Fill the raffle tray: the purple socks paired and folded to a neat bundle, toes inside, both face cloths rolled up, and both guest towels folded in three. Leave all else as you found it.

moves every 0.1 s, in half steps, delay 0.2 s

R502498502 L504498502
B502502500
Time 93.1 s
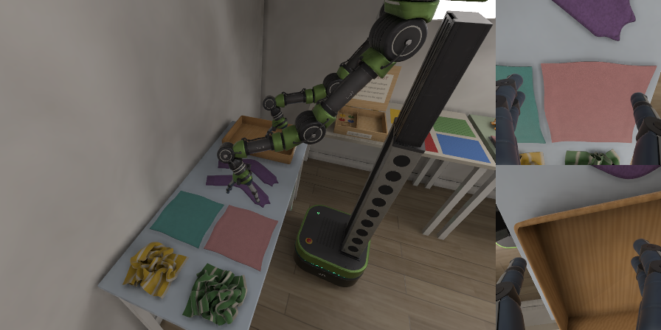C541 R545706543500600500411500545126t500425646i512574647m488574647e612624547 L492707434500600500589500454126t500575645i512426647m488426647e559623445

B508508502
R502500500 L500498500 B516515504
B524523505
B531530506
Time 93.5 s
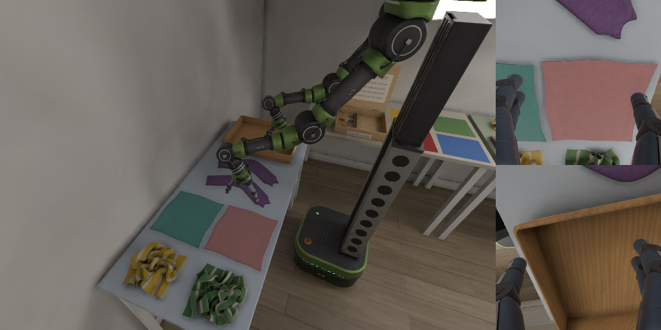C541 R541706541500600500411500545126t500425646i512574647m488574647e606624546 L489706432500600500589500455126t500575645i512426647m488426647e554622443

B536535508
B540540509
B544543509
B546545510
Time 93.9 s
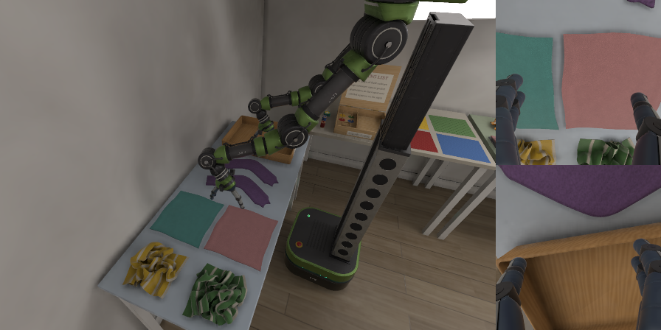C541 R518706532500600500410500543126t500425646i512574647m488574647e584624538 L468707422500600500590500457126t500575645i512426647m488426647e534622434

B546545511
B546545510
B544543509
B541539509
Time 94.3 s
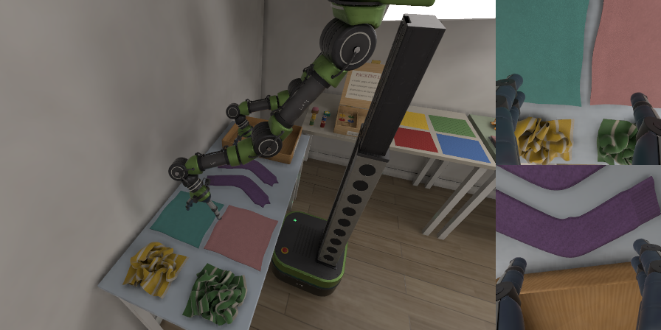C541 R490706519500600500408500540126t500425646i512574647m488574647e556624527 L443707407500600500592500460126t500575645i512426647m488426647e509622422

B536534508
B530529506
B523523505
B516516504
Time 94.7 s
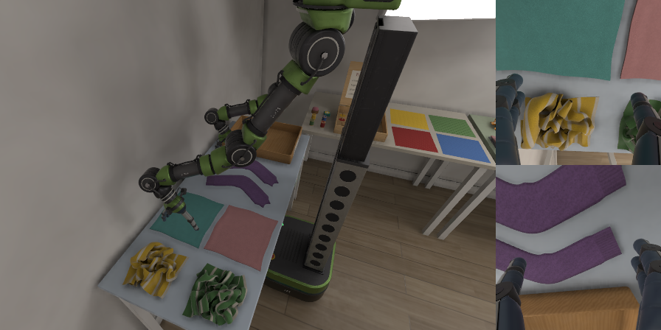C541 R467706508501600500407501538126t500425646i512574647m488574647e534625518 L423707395501600500593500462126t500575645i512426647m488426647e490623412

B508508502
hold
R506496503
hold
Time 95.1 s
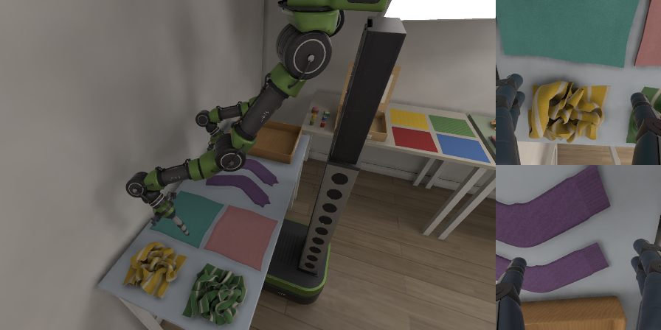C541 R461706505501600500407500537126t500425646i512574647m488574647e528625515 L418707392500600500593500463126t500575645i512426647m488426647e485623409

hold
hold
hold
hold
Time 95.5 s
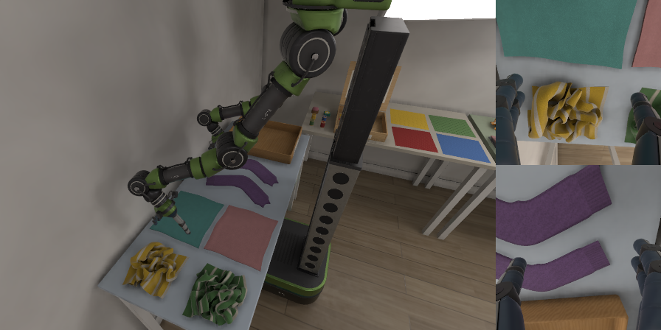C541 R462706505500600500407500537126t500425646i512574647m488574647e528624515 L419706392500600500593500463126t500575645i512426647m488426647e484622409

hold
hold
R516500502503508512500t500505500i500495500m500495500 L510496517501496506500t500495500i500505500m500505500
R526500501506516521500t500512500i500488500m500488500 L516498532502492514500t500488500i500512500m500512500
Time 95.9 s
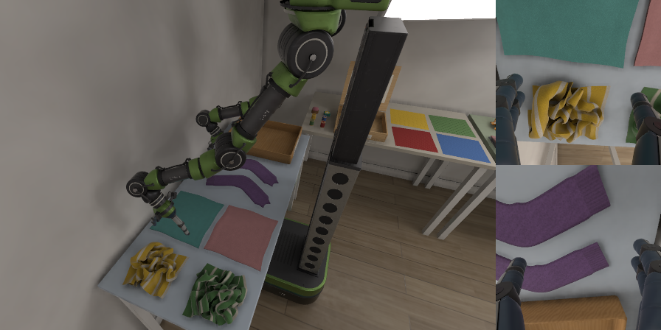C541 R462706505500600500407500537126t500425646i512574647m488574647e528625515 L419707392500600500593500463126t500575645i512426647m488426647e484623409

R546502501506520521500t500511500i500489500m500489500 L524500554505484524500t500488500i500512500m500512500
R559500501508520515500t500511499i500490499m500490499 L534498571505478530500t500489500i500511500m500511500
R564500501507520511500t500511499i500490499m500490499 L538498584507472529500t500489500i500511500m500511500
R566502498509520511500t500511500i500489500m500489500 L538498590507470525500t500489500i500511500m500511500
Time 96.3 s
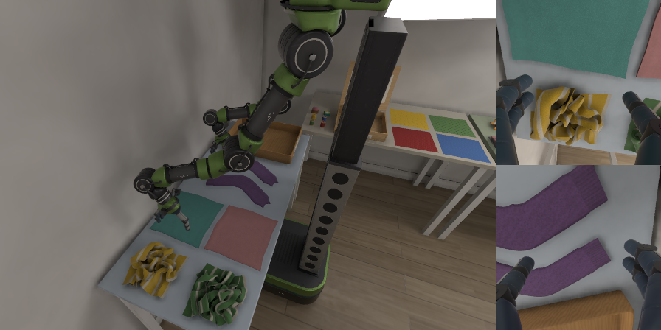C541 R467706505490599505412489546105t500438646i512560647m488560647e542632516 L422707400489599501595511470105t500562646i512440647m488440647e495629412

R566502496510522513500t500512500i500488500m500488500 L537500594507470523500t500489500i500511500m500511500
R566502494510524515500t500513500i500487500m500487500 L535500595507472523500t500489500i500511500m500511500
R564500493505522511500t500512500i500488500m500488500 L535500599506478517500t500489500i500511500m500511500
R566500493503518506500t500512500i500488500m500488500 L536500601505484509500t500489500i500511500m500511500
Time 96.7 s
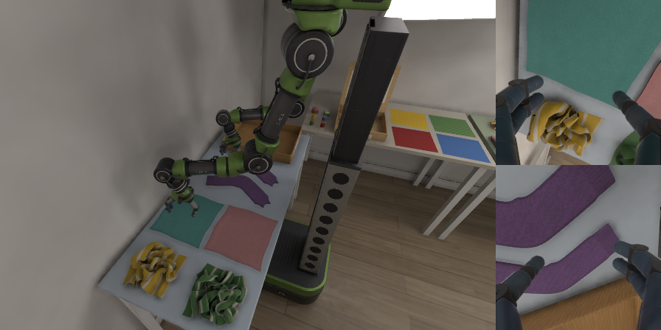C541 R478707505484598512420480556076t500453645i512546647m488546647e558636516 L427707415474597501596526488078t500548646i512453647m488453647e511635416

R565500491498516500500t500512500i500488500m500488500 L532498605502490502500t500489500i500512500m500512500
R565500489496516498500t500504500i500497500m500497500 L530500607502494498500t500488500i500512500m500512500
R565500487496514496500t500508498i500494499m500494499 L529498609502496496500t500496499i500503499m500503499
R567498486496514496500t500503500i500497500m500497500 L529500611502496496500t500487497i500510498m500510498
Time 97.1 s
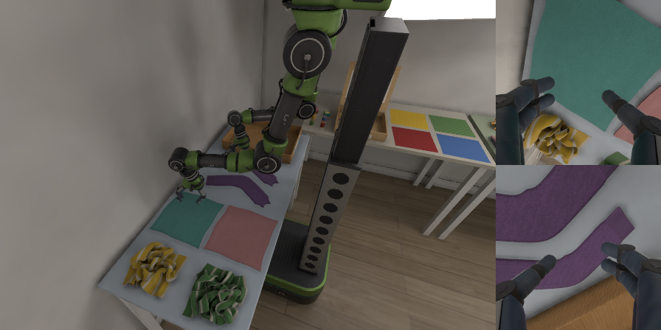C541 R489707503483598514427478564050t500466646i512534647m488534647e570638517 L433707433470596500595530496050t500534646i512467647m488467647e517636419

R567498484495514494500t500504500i500495500m500495500 L529498613502494496500t500496499i500503499m500503499
R565500485495514494500t500504500 L529498613502494496500t500489498i500509499m500509499
R563500485495514494500t500514496i500489498m500489498 L531498613502494496500t500503501i500499501m500499501
R561500487496514496500t500503500i500498500m500498500 L531500613502496496500
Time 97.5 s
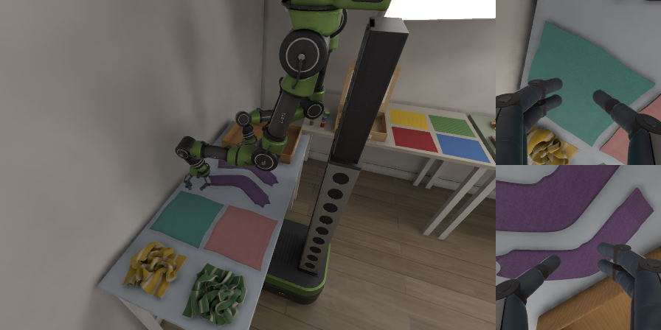C541 R500707501487598513432482571042t500471645i512529646m488529646e580638518 L437707452473596500596527499034t500525644i512474646m488474646e516636423

R557498485496514496500t500496502i500501501m500501501 L533500613501496494500i500497501m500497501
R553500488496514496500t500493502 L535498611501496494500
R551500488493510495500 L537498609501498492500
R549500488493508495500i500501500m500501500 L538498606503500488500
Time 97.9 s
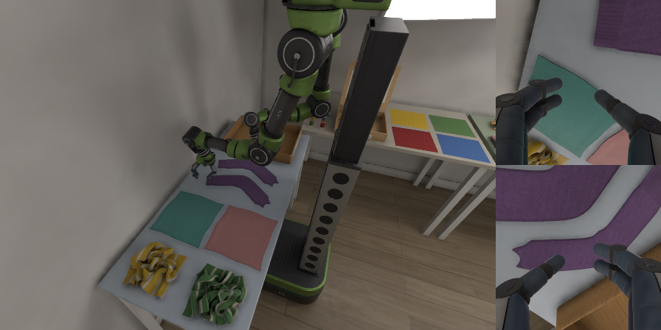C541 R510707498490599511437485577038t500472645i512527647m488527647e588638520 L443707472476597499597524502039t500529645i512472647m488472647e513634429

R547500487493506495500 L539498608502500486500
R545500489493506495500 L538498606502500486500
R543498489493506495500 L538498606502500486500
R541498489491504495500 L538498606502500486500
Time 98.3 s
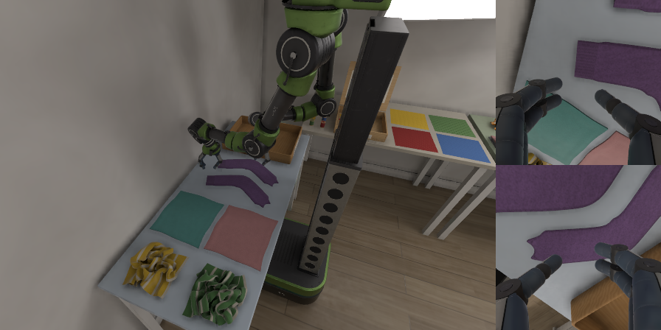C541 R517707496494599508440490580040t500471645i512528647m488528647e594637521 L449707490483598499598517502039t500529645i512472647m488472647e508631438

R539498489491504495500 L538498606502500486500
R539500489493504495500 L540498606502500486500
R537500490493506495500 L540498606500500486500
R533500488493506495500 L540498604500500486500
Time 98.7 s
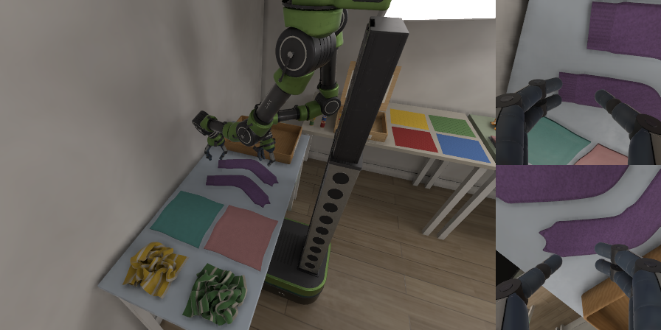C541 R524707494497600504442495582040t500471645i512528647m488528647e599636522 L456707509491600499600509502039t500529645i512472647m488472647e502625450

R527500491 L534498589501500488500
R519500494496502498500 L528496567503500490500
R513500494498502498500 L516496538
hold
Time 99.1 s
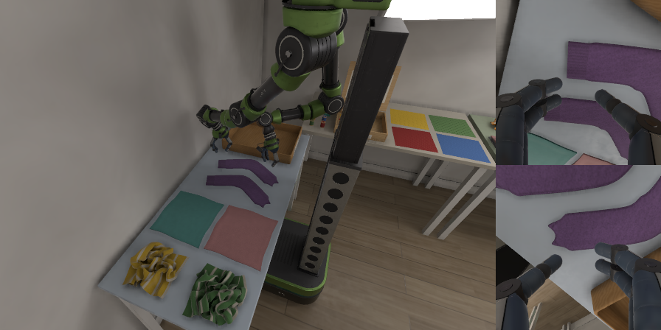C541 R529707493499600501445499583040t500471645i512528647m488528647e603635523 L462707525498600499600502502039t500529645i512472647m488472647e495613465

hold
hold
hold
hold
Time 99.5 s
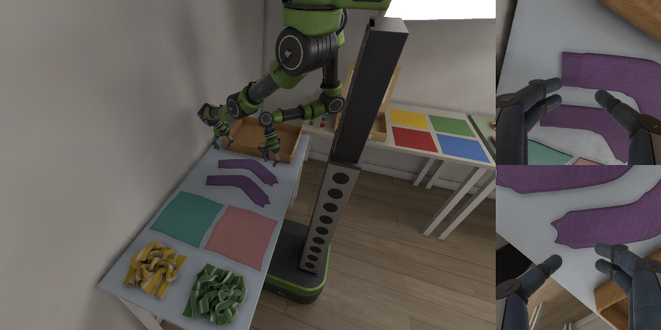C541 R530707493500600500445500584040t500471645i512528647m488528647e603635523 L463707527500600500600500502039t500529645i512472647m488472647e494610468

hold
hold
R502498498 L504498496
hold
hold
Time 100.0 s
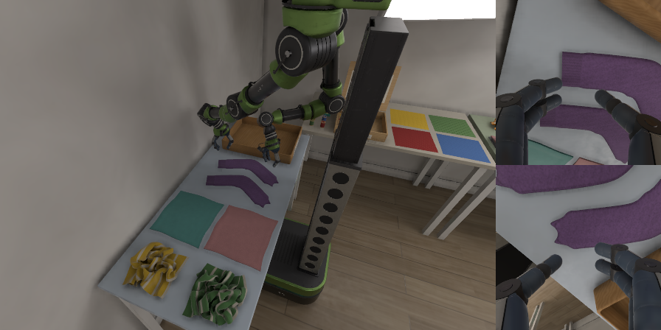C541 R530707493500600500445500584040t500471645i512528647m488528647e603635523 L463707527500600500600500502039t500529645i512472647m488472647e494610467

hold
hold
R502504498 L502500498e496502502
R502514498e498516498 L502512498e496512502
R502532498e498532498 L502530498e496526504
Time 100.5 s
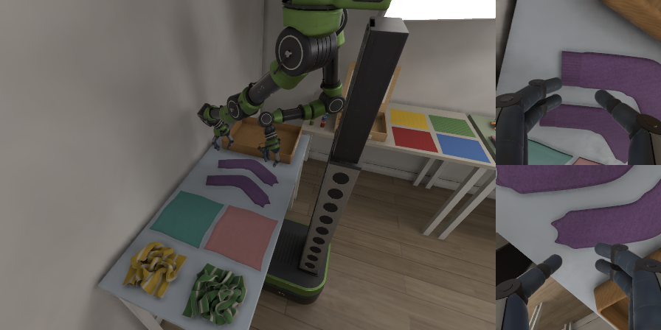C541 R530707493500600500445500584040t500471645i512528647m488528647e603635523 L463707527500600500600500502039t500529645i512472647m488472647e494611467

R500550498e498546498 L502548498e491530511
R500560498e496552498 L502560498e486526518
R500558498e498552498 L502558498e489532513
R502550498e500550500 L500550498e495542507
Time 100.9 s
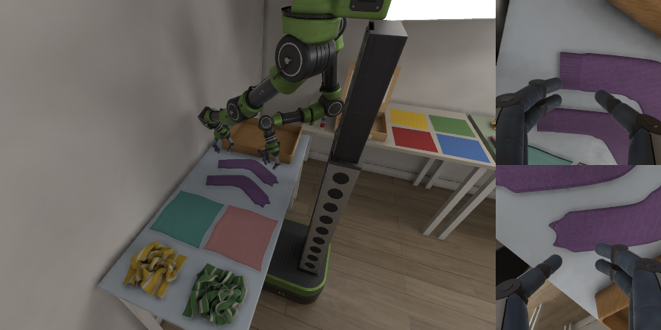C541 R530714493500600500445500584040t500471645i512528647m488528647e603641523 L463714527500600500600500502039t500529645i512472647m488472647e493615468

R502548498e500550500 L502546498e498548500
R502546498e500550500 L502544498e500548500
R502546498e500550498 L502546498e498548500
R502542498e500552500 L502542498e504558496
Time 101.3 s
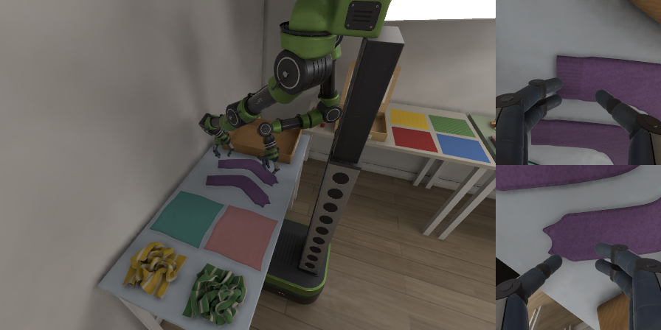C541 R530723493500600500445500584040t500471645i512528647m488528647e603649523 L463723527500600500600500502039t500529645i512472647m488472647e492623469

R502532498e502546500 L502530498e509562487
Le509542489
hold
hold
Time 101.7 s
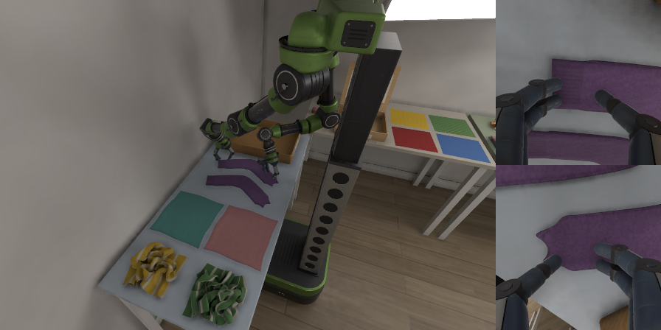C541 R530729492500600500445500584040t500471645i512528647m488528647e603657523 L463729527500600500600500502039t500529645i512472647m488472647e494633467

hold
R500500500
hold
hold
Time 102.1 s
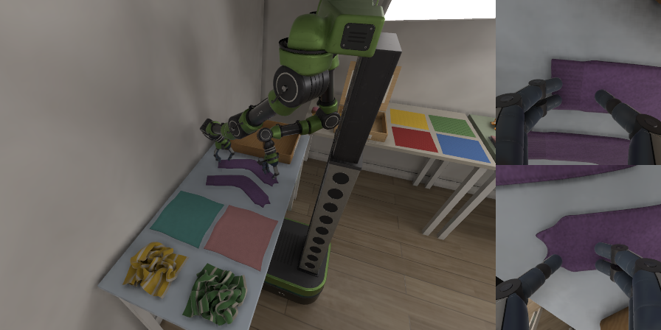C541 R530729492500600500445500584040t500471645i512528647m488528647e603657523 L463729527500600500600500502039t500529645i512472647m488472647e494633467

R502502498 L502500498
R502504498 L502504496
R500508498 L502506496
R500510500 L502510496
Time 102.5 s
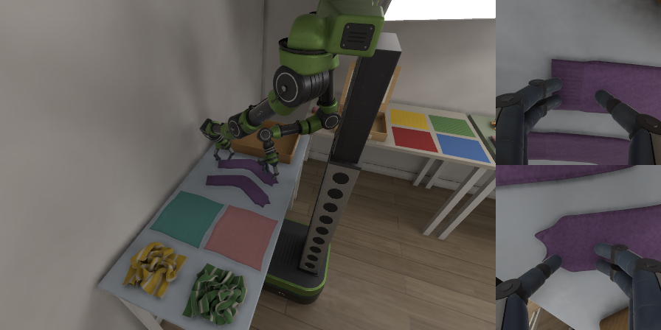C541 R530730493500600500445500584040t500471645i512528647m488528647e603657523 L463730527500600500600500502039t500529645i512472647m488472647e494633467

R500512500 L502510498
R500512500 L502512498e489482513
R500512498 L502512498502500502500e493490507
R500512498 L502512498502500504500e498498502
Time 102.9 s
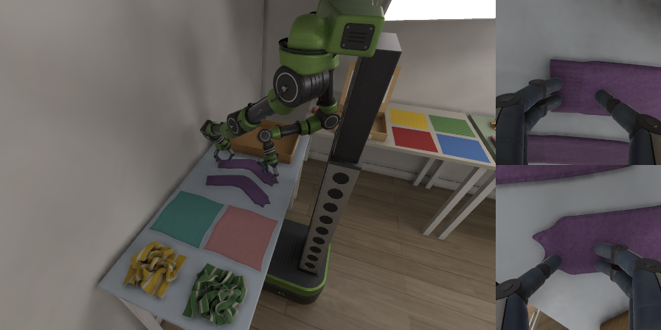C541 R530732493500600500445500584040t500471645i512528647m488528647e603657522 L463732527500600500600500502039t500529645i512472647m488472647e492630469

R500512498 L502510498
R500512500 L504512498502498504500
R500512500 L502512498504498504500
R500514500 L502512498
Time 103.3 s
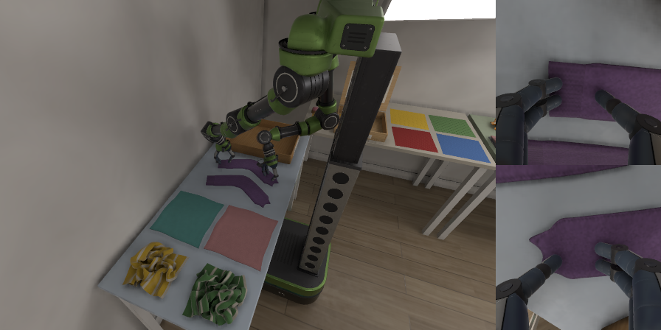C541 R529734493500600500445500584040t500471645i512528647m488528647e602657522 L463734527498600501600502503039t500529645i512472647m488472647e492629470

R502498498 L502498498500500500500
L502498496500500500500t500500501
hold
hold
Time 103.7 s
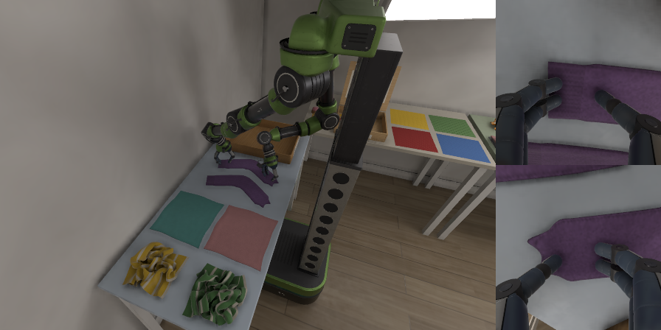C541 R529734493500600500445500584040t500471645i512528647m488528647e602657522 L463734527497600502600502503039t500529645i512472647m488472647e492630469

L502500498500500502500
hold
L502500498
L502500496502500502500
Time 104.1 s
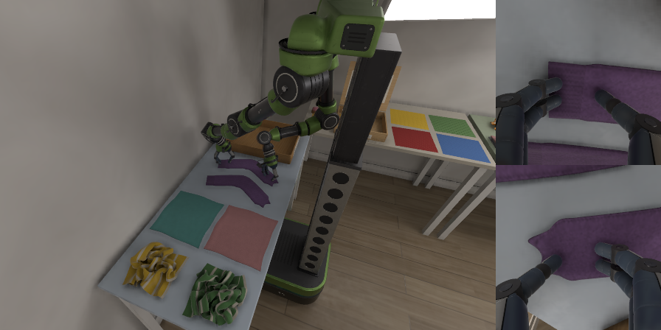C541 R529734493500600500445500584040t500471645i512528647m488528647e602657522 L463734527497600502600503503039t500529646i512472647m488472647e493631468

R502502498 Lt500501500
R502504498 L502502496
R502504498 L502504496
R502504500
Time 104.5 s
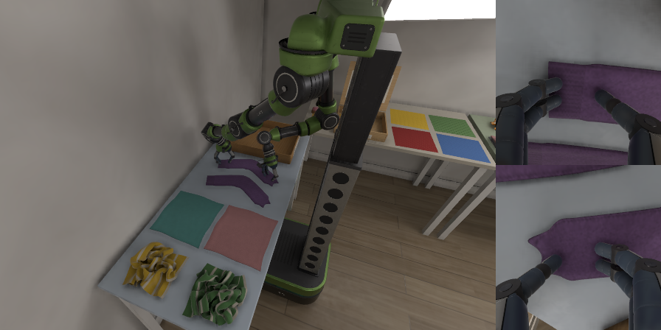C541 R529734493500600500445500584040t500471645i512528647m488528647e602657522 L463734527497600503600503503039t500529645i512472647m488472647e494633467

hold
Lt500500501
R502504498
Rt500499501 L502504498
hold
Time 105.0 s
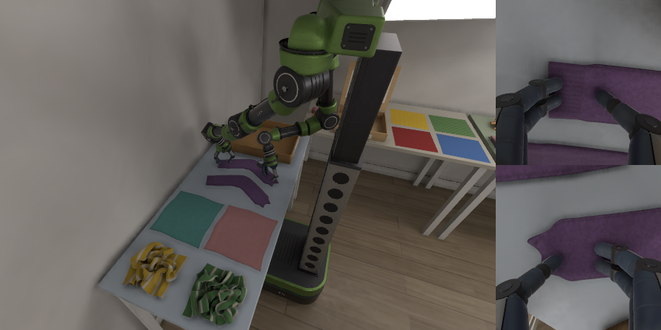C541 R529734493500600500445500584040t500471645i512528647m488528647e602657522 L463734527497600503600503503039t500529646i512472647m488472647e494633467

hold
Ri500499500m500499500
hold
hold
R500504500t500505500i500495500m500495500 Lt500495500i500505500m500505500
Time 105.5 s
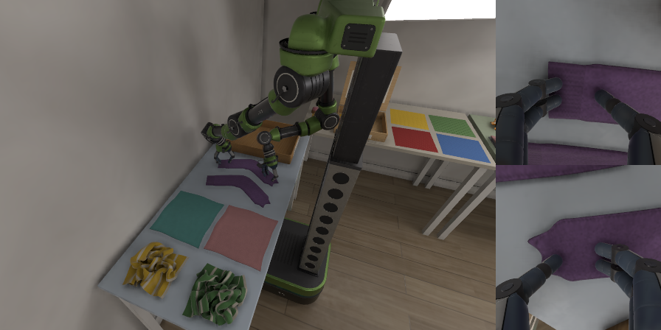C541 R529734493500600500445500584040t500472646i512528647m488528647e602657522 L463734527497600503600503503039t500529646i512472647m488472647e493632468

R500504502 L506504497
R498504504t500506500i500495500m500495500 L508504497t500495500i500505500m500505500
R496504504t500505500i500495500m500495500 L508504497t500495500i500505500m500505500
R496504504t500505500i500495500m500495500 L508504497t500495500i500505500m500505500
R497504506t500505500i500495500m500495500 L508504497t500495500i500505500m500505500
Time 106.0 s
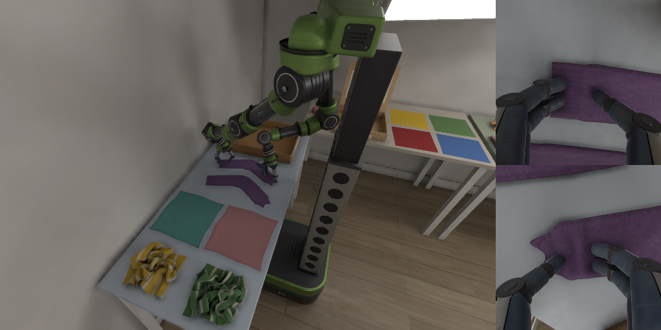C541 R529734493500600500445500584029t500477646i512523646m488523646e602658522 L464734527497600503600503503029t500524646i512478647m488478647e494633467

R497504506t500505500i500495500m500495500 L510504497t500495500i500505500m500505500
R497504506t500505500i500496500m500495500 L510504497t500495500i500505500m500505500
R496504504500500500500t500505500i500496500m500496500 L510504497t500495500i500505500m500505500
R496504504t500505500i500496500m500496500 L510504497t500496500i500505500m500505500
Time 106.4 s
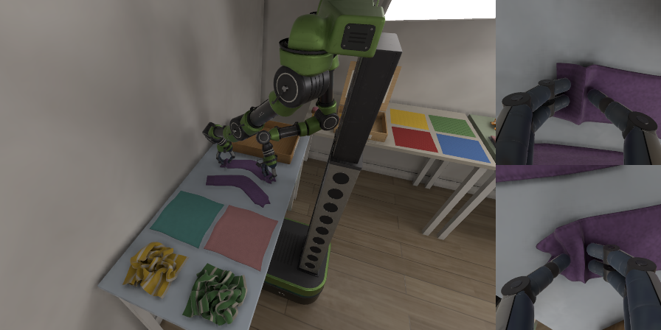C541 R528734494500600500445500584018t500483645i512517646m488518646e601658521 L465734527497600503600503503018t500519645i512484647m488483647e496635466

R497504506t500505500i500496500m500496500 L510504497t500496500i500505500m500505500
R497504506t500505500i500496500m500496500 L510504497t500496500i500505500m500505500
R497502506t500505500i500496500m500496500 L510504497t500496500i500505500m500505500
R497502506t500504500i500496500m500496500 L510504497t500496501i500506500m500505500
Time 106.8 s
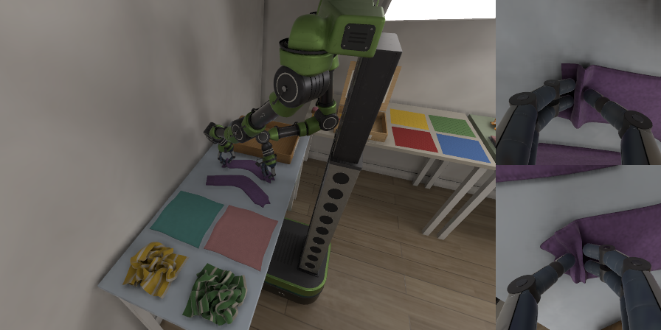C541 R528734496500600500445500584007t500489645i512513646m488513646e601658521 L466734527497600503600503503007t500514645i512489647m488489647e497637465

R496504504t500504500i500496500m500496500 L510504497t500496501i500506500m500505500
Rt500504500i500496500m500496500 Lt500496500i500506499m500505500
Rt500505500i500496500m500496500 Lt500495500i500507499m500506500
Rt500499500i500496500m500495500 Lt500499500i500507499
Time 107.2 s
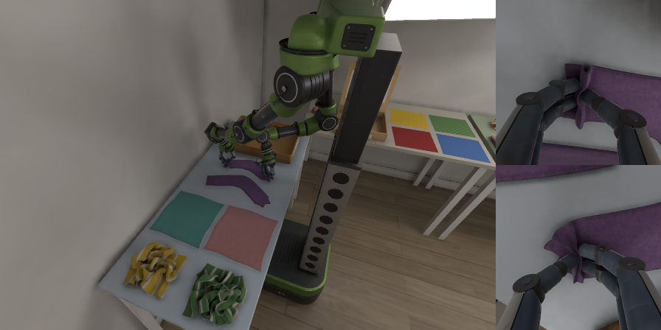C541 R527734496500600500445500583000t500493646i512509646m488510646e600658520 L467734527496600503600504503000t500510646i512493648m488493647e498638464

Ri500495500 Lt500492496i500508496m500507497
Ri500494500m500494500 L506506495t500481490i500517491m500515492
R502504500i500494500m500494500 L506504495t500472484i500523487m500521488
Ri500494499m500494499 Lt500472484m500522488
Rt500509497i500494497m500493497
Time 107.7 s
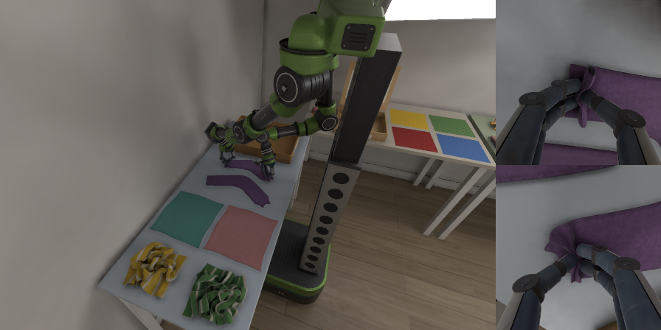C541 R527734497500600500445500583000t500490646i512506647m488507647e600658520 L467734527496600503600504503000t500509645i512495647m488495647e499638464

Rt500519491i500487493m500486493
Rt500527484i500480488m500480488
Rt500528483i500479488m500479488
Rt500527484
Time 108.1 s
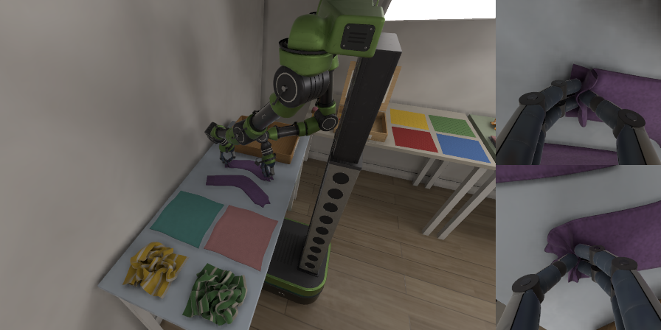C541 R527734497500600500445500583000t500491646i512504647m488505647e600658520 L468734527496600503600504503000t500509645i512495647m488495647e499639464

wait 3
R502494498 L502492498498500500500
R502482498 L502482496
R500466496 L502466496496500500500
R499454494 L501452494496500500500
R499448490 L499446492496500500500
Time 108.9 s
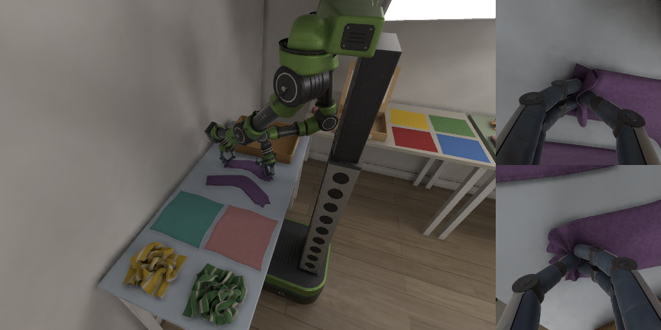C541 R527733497500600500445500584000t500491645i512504646m488505647e601658520 L468733527496600502600504503000t500509645i512495647m488495647e500640462

R499450488 L499450488496500502500
R496454484 L496452484496500504500
R494456481 L496456478
R491458473 L491458473499500506500
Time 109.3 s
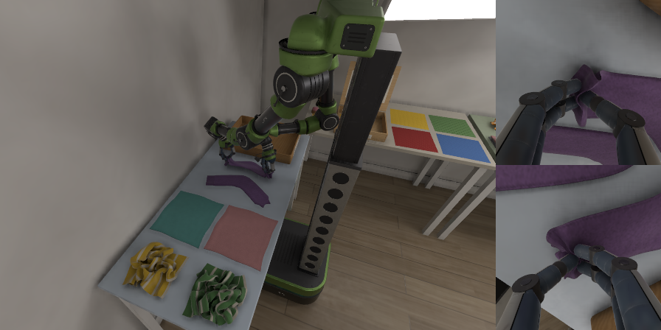C541 R527724495500600500445500584000t500492645i512504646m488505647e602658521 L467724526495600500600505503000t500509645i512495647m488495647e503644458

R488460467 L490460467499500508500
R486462461 L488460461499500508500
R485462455 L487462457501500508500
R484466451 L484466451503498510500
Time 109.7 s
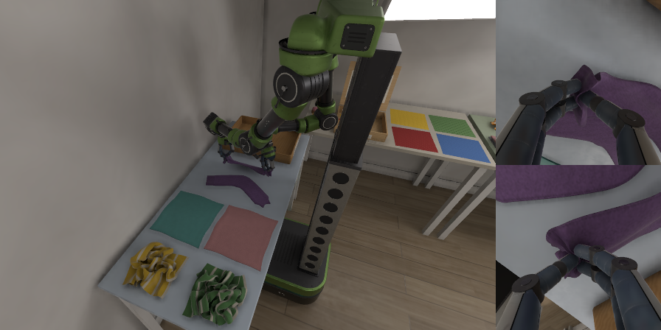C541 R525717491500600500445500584000t500492645i512504646m488505647e599658522 L465717521492600499600508503000t500509645i512495647m488495647e506648453

R482468450 L482470448506494513500
R485476453 L484476451506492515500
R488482461 L489482461506494513500
R493490475 L495490476
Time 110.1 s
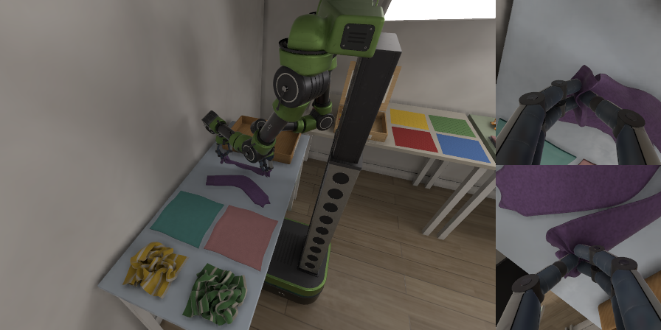C541 R522712483500600500445500584000t500492645i512504646m488505647e594659523 L462711513485599502599515505000t500509645i512495647m488495647e510652445

L499496488
hold
hold
hold
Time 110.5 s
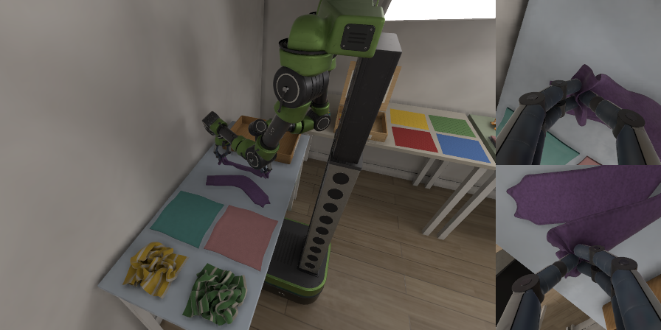C541 R520710479500600500445500584000t500492645i512504646m488505647e591660523 L461710509481598503598519507000t500509645i512495647m488495647e512654442

hold
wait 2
R499504494 L499502494
R497510488 L497508488498500498500
R494518481 L494518481498502496500
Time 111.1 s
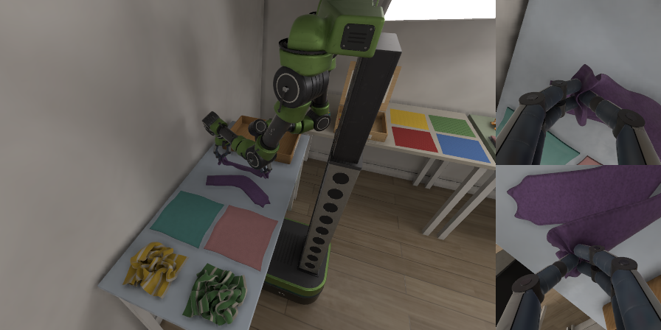C541 R520710479500600500445500584000t500492645i512504646m488505647e591660523 L461710509481598503598519507000t500509645i512495647m488495647e512654442

R491524475 L491524475498504496500
R490526469 L489528471498504496500
R488528467 L488528469498502496500
R488528467 L488528467497502494500
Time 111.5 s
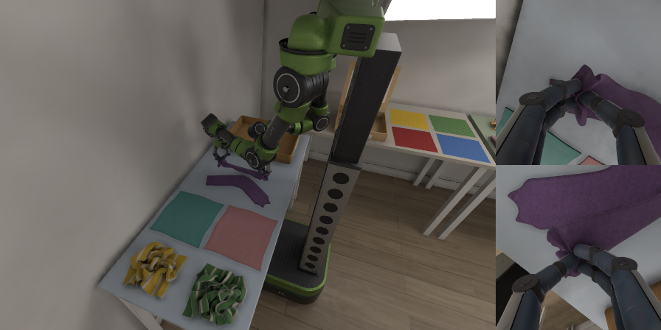C541 R519713476500600500445500584000t500492645i512504646m488505647e588660522 L459713506483598502598517506000t500509645i512495647m488495647e511654441

R490528467 L488526465499500494500
R490526467 L488526467499500492500
R490526467 L488526467499500492500
R490528469 L488528469499502492500
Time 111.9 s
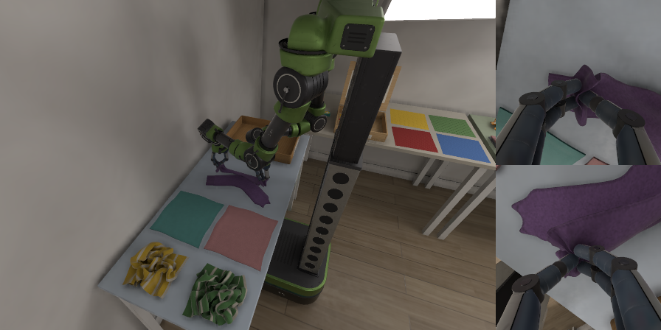C541 R516718470500600500445500584000t500492645i512504646m488505647e584661521 L457718501486599501599514505000t500509645i512495647m488495647e510654440

R489530471 L489528471499502492500
R491532473 L491530473499502490500
R493534475 L491532477499502490500
R493536477 L494536479499502490500
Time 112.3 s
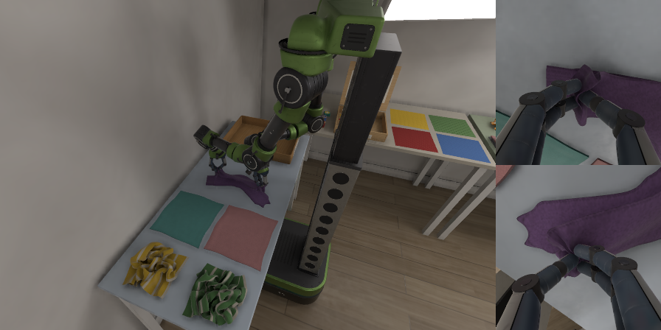C541 R514723465500600500445500584000t500492645i512504646m488505647e580661519 L455723496491600501600509504000t500509645i512495647m488495647e507653439

R494536479 L494536481499502492500
R496532484 L496532482
R497524488 L497524488500500496500
R499514494 L499514492m500521489
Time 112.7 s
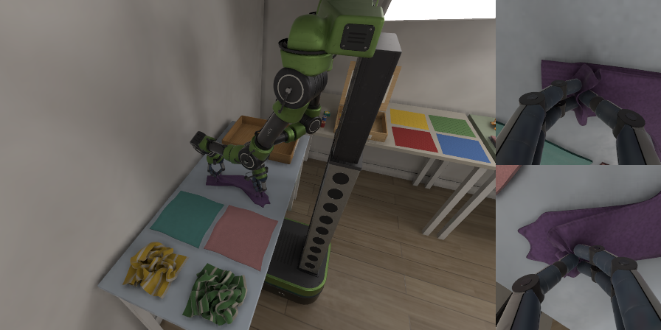C541 R513729461500600500445500584000t500492645i512504646m488505647e577661518 L454729492497600500600503503000t500509645i512495647m488495647e504652440

hold
R502502498
L502500500
hold
